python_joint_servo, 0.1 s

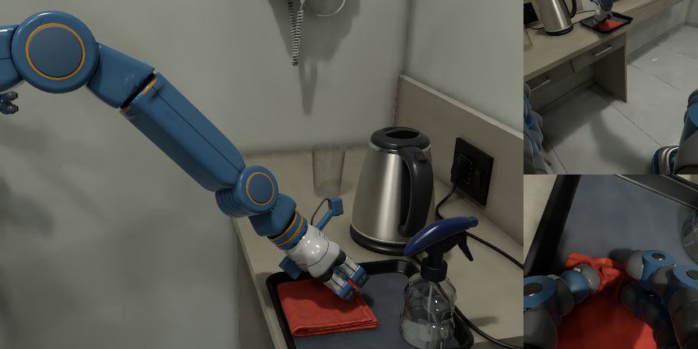R joints 28 68 -32 61 157 1 -67, 554 -653 774, 43 -53 -73, -57 -79 24, 17, tips 0 -20 115, 15 20 116, -15 19 116. L joints 26 42 7 112 57 63 -64, 436 94 963, 7 -96 -25, -100 -6 -4, 115, tips 0 72 116, 15 -71 117, -15 -71 117. Torso joints 171. Camera -122 -954 1261, 77 51 -39, 55 -83 -1
right.servo_j([0.483, 1.193, -0.566, 1.068, 2.747, 0.016, -1.174])
right.gripper.move(0.017)
right.move_thumb(0.000, -0.020, 0.115)
right.move_index(0.015, 0.020, 0.116)
right.move_middle(-0.015, 0.019, 0.116)
left.servo_j([0.461, 0.740, 0.117, 1.947, 0.988, 1.091, -1.117])
left.gripper.move(0.115)
left.move_thumb(0.000, 0.072, 0.116)
left.move_index(0.015, -0.071, 0.117)
left.move_middle(-0.015, -0.071, 0.117)
torso.move(0.171)

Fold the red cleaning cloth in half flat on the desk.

right.servo_j([0.491, 1.190, -0.558, 1.067, 2.709, 0.015, -1.202])
right.gripper.move(0.000)
right.move_thumb(0.000, -0.010, 0.109)
right.move_index(0.015, 0.011, 0.112)
right.move_middle(-0.015, 0.011, 0.112)
